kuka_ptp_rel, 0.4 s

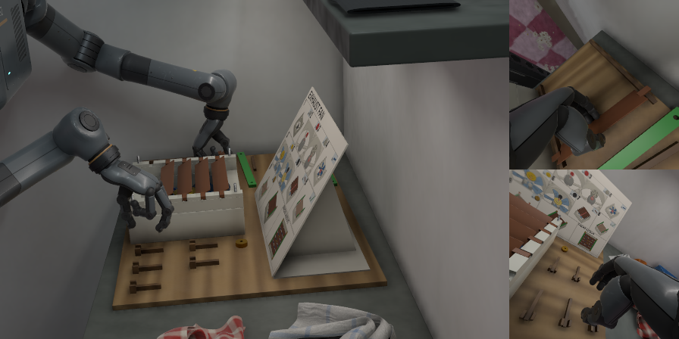R joints -9 38 -57 131 -25 -86 79, 355 -124 122, 1 -1 -100, 96 -28 1, 45, tips 17 16 123, 26 77 125, 6 77 124, -13 41 66. L joints 22 50 -36 83 59 -88 -158, 514 391 39, 42 0 -91, 91 0 42, 28, tips 17 -24 123, 25 -68 124, 6 -70 124, -13 -40 61. Torso joints 788. Base. Camera 497 -1497 741, 5 93 -36, 100 -8 -5

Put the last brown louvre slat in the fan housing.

R: PTP_REL {A1 -0.09, A2 0.08, A3 -0.01, A4 0.08, A5 -0.06, A6 0.04, A7 0.04}
R: GRIP(44.8)
L: PTP_REL {A1 -0.15, A2 0.37, A3 0.27, A4 0.75, A5 0.16, A6 -0.38, A7 0.26}
L: GRIP(13.4)
L: SET_ring({ring_x 0.0, ring_y -0.5, ring_z -1.6})
